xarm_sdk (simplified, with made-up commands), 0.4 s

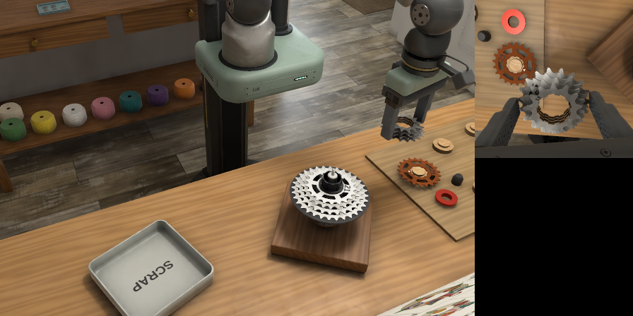R 600 56 167, 0 0 -100, 17 -99 0, 77. Base. Camera 1123 -512 711, -68 30 -66, 41 91 0
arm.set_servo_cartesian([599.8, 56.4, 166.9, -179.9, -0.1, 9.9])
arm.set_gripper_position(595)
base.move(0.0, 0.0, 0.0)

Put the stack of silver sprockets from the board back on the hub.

arm.set_servo_cartesian([624.2, -38.4, 181.9, -180.1, 0.1, 8.3])
arm.set_gripper_position(518)
